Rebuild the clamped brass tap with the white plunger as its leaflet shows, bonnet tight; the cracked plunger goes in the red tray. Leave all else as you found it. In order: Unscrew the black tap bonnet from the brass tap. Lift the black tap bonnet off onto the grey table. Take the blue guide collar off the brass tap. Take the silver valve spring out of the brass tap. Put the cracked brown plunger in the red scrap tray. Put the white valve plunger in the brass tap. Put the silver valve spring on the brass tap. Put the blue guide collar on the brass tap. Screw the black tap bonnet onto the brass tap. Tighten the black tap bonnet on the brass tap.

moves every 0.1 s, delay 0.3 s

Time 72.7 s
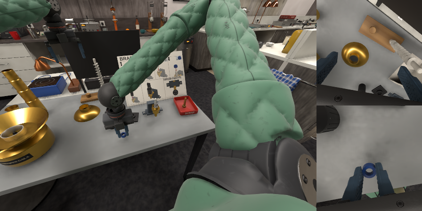C539 R465608332500600500595500532023e559489387 L391550406500600500576500565110e367514282

R510447508e537496490
R522458518e547508493
R532469528e556520495
R540483535e561531497
R542493537e558539498
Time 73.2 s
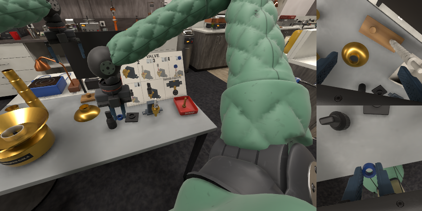C539 R467581334500600500595500532023e576482380 L391550406500600500576500565110e367514282

R542498538e556543496
R542500537e552545494
R541504537e549548493
R537507533e541545493
R525514522
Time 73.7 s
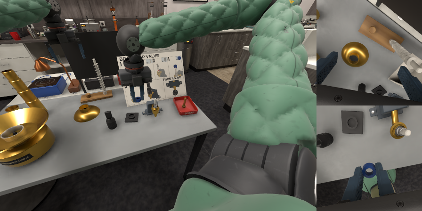C539 R486572352499600499595501532023e608497377 L391550406500600500576500565110e366514282

R512516510
R503512502
hold
hold
R501499499
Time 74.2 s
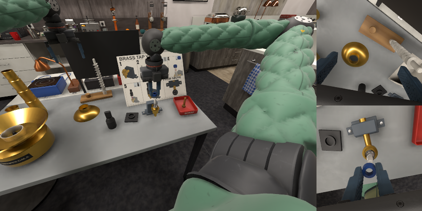C539 R501577366500600499595501532023e626516373 L390550406500600500576500565110e366514282

hold
hold
R499502499
R499506499
R500508499
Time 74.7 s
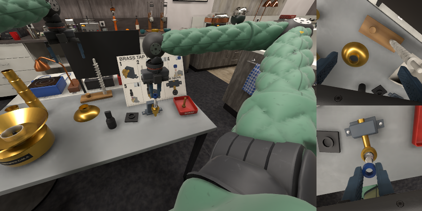C539 R501579366500600500595500532023e626517373 L390550406500600500576500565110e366514282

R500509499
R500512498
R500513498
R500511498
R500508499
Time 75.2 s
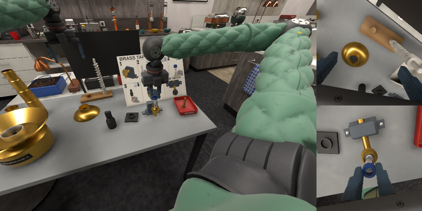C539 R501583366500600500595500532023e626518374 L390550406500600500576500565110e366514282

hold
hold
hold
hold
hold
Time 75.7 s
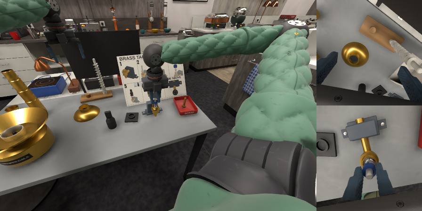C539 R501588366500600500595500532023e626519374 L390550406500600500576500565110e366514282

hold
R501498498
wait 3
R499499499500500500521
hold
hold
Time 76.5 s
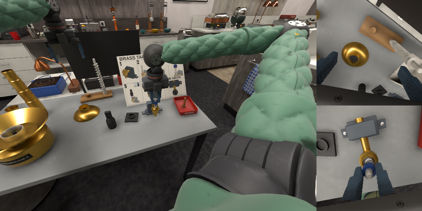C539 R501588366500600500595500532023e626519374 L390550406500600500576500565110e366514282

hold
R500493498e499501502
R500484498e498499501
R493477497500500500520e490486502
R481474494e476472506
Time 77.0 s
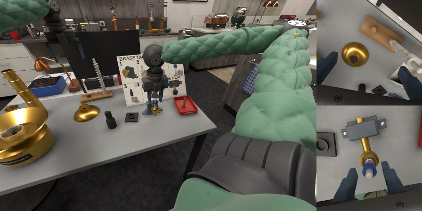C539 R501588366500600500595500532044e626519374 L390550406500600500576500565110e366514282

R467478491e460461511
R455488488e447457515
R450496486e439459516
R448499486e436465515
R449499486e436471513
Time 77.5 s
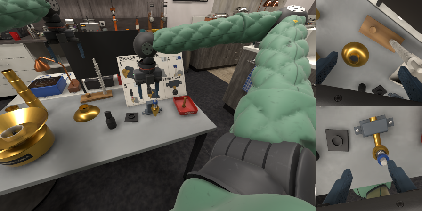C539 R491578364500600500595500532064e618509376 L390550406500600500576500565110e366514282

R449499486e435475511
R449498486e436479508
R447498486e435483507
R452505487e440491507
R460515489e446498507
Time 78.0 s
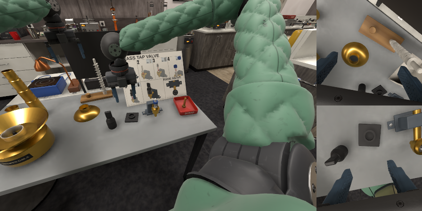C539 R465578357501600500595500532064e587490381 L391551406500600500576500565110e366514282

R474521492e460505508
R487521496e475510508
R497514499e488510507
R501507499e494508505
Re496505503
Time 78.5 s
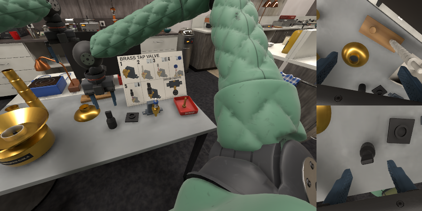C539 R446585352501600500595500532064e560484384 L391551406500600500576500565110e367514282

hold
hold
R499508499
R499520498
R500533498e483517511
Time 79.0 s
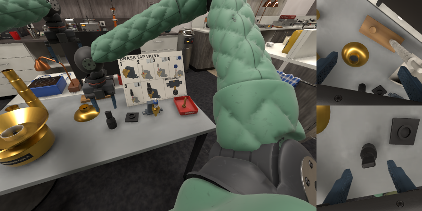C539 R446588352500600500595500532064e558485384 L391550406500600500576500565110e367514282

R500539499e481521512
R500537499e481520511
R500530498e484517509
R500519498e488513507
R500512498e491511505
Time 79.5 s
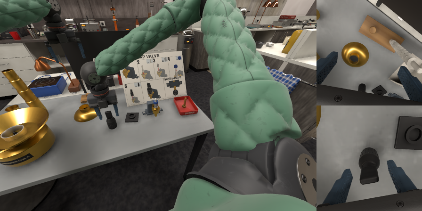C539 R446602352500600499595500532064e553489387 L391550406500600500576500565110e367514282

R500504499e494508504
hold
hold
hold
R500499499501500500460
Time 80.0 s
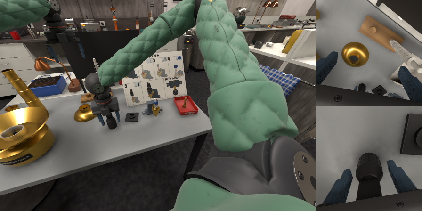C539 R446610352500600500595500532064e549493389 L391550405500600500576500565110e367514282

R500499499501500500460
R500498498500500500460
R500498498500500500460
R500499499500500500460
R500499499500500500490
R500497499500498500490
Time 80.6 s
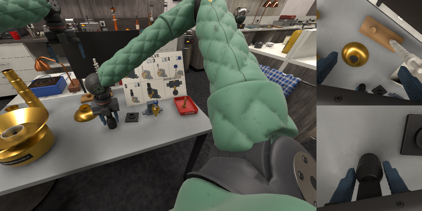C539 R446610352500600500595500532042e549493389 L391550406500600500576500565110e367514282

R500488499500490500490
R500477499500480500500
R500464498500468500500e513501500
R500453498500457500500e517501500
R500447499500451500500e517501499
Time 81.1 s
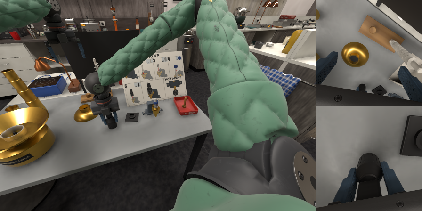C539 R446609352500600500593500538042e550493389 L391551406500600500576500565110e367514282

R500446499500449500500e516501499
R504445500500448500500e517503499
R511447502501447500500e523507501
R525456505500447500500e534513502
R538467508500447499500e543520502
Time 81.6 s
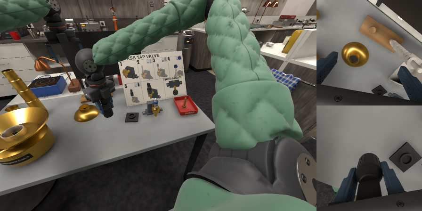C539 R446586352500600500543500590042e560491388 L391550406500600500576500565110e367514282

R547479510500447499500e552529503
R550490511501447500500e553534501
R552497511500447500500e554538499
R552499511500448499500e553538496
R552499511500448499500e552539492
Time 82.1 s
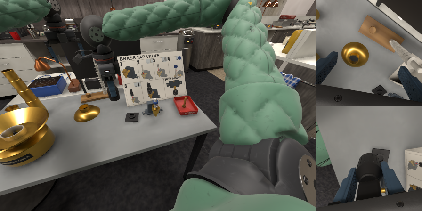C539 R460567355500600500453500588042e581497387 L391550406500600500576500565110e367514282

R550499511501450499500e550538489
R549502511501450500500e550531483
R547505510500451500500
R537510507500457500500e537523483
R521516504500468499500e519513491
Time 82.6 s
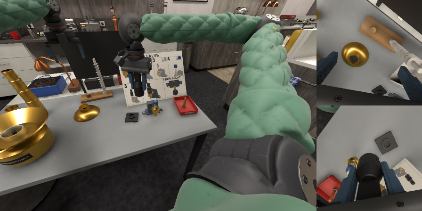C539 R486566362500600500401500515042e610516384 L391550405500600500576500565110e366514282

R507513501501481499500
R501506499
R500500498500498500500
hold
hold
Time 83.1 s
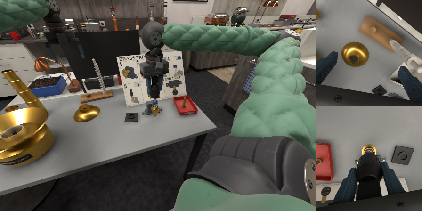C539 R501572366500600500412500453042e625526377 L390550406500600500576500565110e366514282

R500500499
R499506499
R499514499
R499520498
R500523498
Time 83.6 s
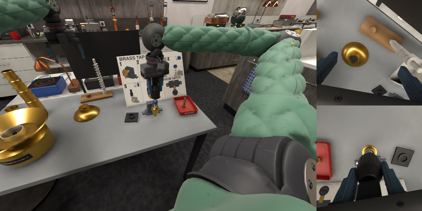C539 R501573366500600499413500451042e626526376 L390550406500600500576500565110e366514282

R500522499
R500518499
R500513498e498498501
R500508498e499495500
R500505499e497497501
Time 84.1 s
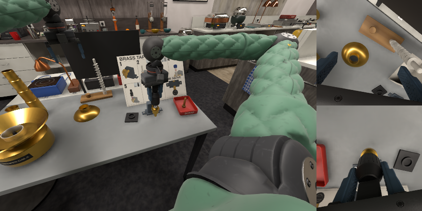C539 R501583366500600499413500451042e626529377 L390550406500600500576500565110e366514282

R500504499
R500502499
R500501498
hold
hold
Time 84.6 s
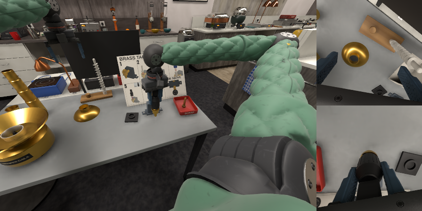C539 R501589366500600499413500452042e626528377 L390550406500600500576500565110e366514282

R500500499501523500500
R500500499501546500500e497500502
R500500499500558500500
R500500499500560500500
R500500499500560500500e496497501
R500500499500559500500
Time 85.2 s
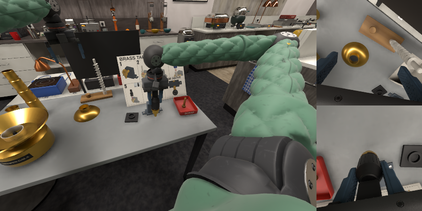C539 R501589366500600500402500480042e626528377 L390550406500600500576500565110e366514282

R500500499500559500500e497498501
R500500499500559500500
R500500499500560500500e496496501
R500500499500559499500e495498503
R500500499500560500500
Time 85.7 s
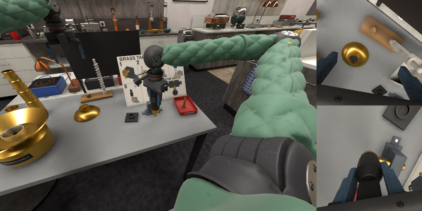C539 R501589366499600500433500574042e626527376 L390551406500600500576500565110e366514282

R500500499500559500500
R500500499500559500500e497495501
R500500499500560500500
R500500499500560500500e495498502
R500500499500561500500
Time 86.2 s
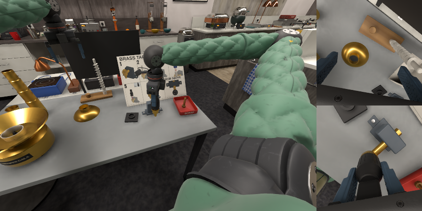C539 R501589366500600500530500595042e626525376 L390550406500600500576500565110e366514282

R500500499500559500500
R500500499500560500500e495497502
R500500499500560500500
R500500499500560500500
R500500499500559500500e497496501
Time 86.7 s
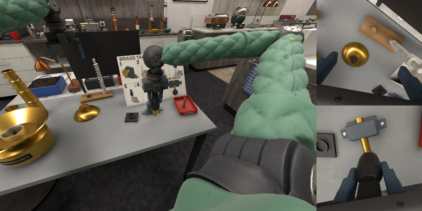C539 R501589366500600500598500521042e626523376 L390550406500600500576500565110e366514282

R500500499500555500514
R500500499500535500500
R500500499500515500500
hold
R500498498500497500500
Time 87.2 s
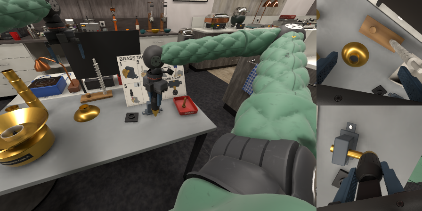C539 R501589366500600500568500427042e626521375 L390550406500600500576500565110e366514282

R500498498500477500500e498504503
R500498498500456500500
R500498499500446500500
R500498499500443500500e497503503
R500498499500443500500
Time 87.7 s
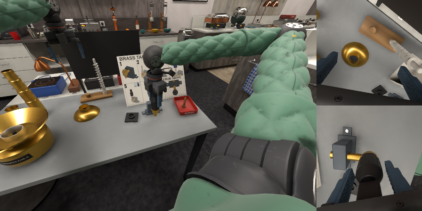C539 R501589366500600500568500426056e626521375 L390550406500600500576500565110e366514282

R500499498500443500500e499504503
R500498498500443500500
R500498498500444500500e497504503
R499498499500444500500
R500499499500443500500e497505503
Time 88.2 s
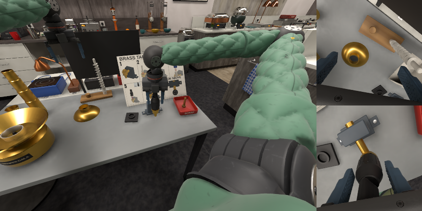C539 R501589366500600500599500517056e626523376 L390550406500600500576500565110e366514282

R500498499500443500500
R500498499500443500500
R500498499500442500500e497503503
R500498498500443500500
R500499498500444500500e498505503
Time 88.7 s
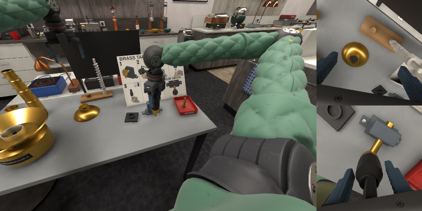C539 R501589366500600500538500592056e626525376 L390550406500600500576500565110e366514282

R500498499500442500500
R500499499500444500500
R500498499500444500500e497502503
R500498498501443500500
R500498498500442500500
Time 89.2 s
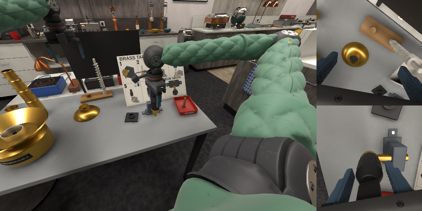C539 R501589366500600500441500580056e626526376 L390550406500600500576500565110e366514282

R499498498500442500500e499503503
R499498499500443500500
R500499499500442501500
R500498499500444500500e499505503
R500498498500462500500
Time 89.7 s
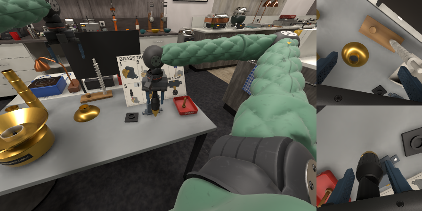C539 R501589366500600500400500493056e626527377 L390550406500600500576500565110e366514282

R500499498500483500500
hold
hold
R500498499500500500460
R500498499500500500460
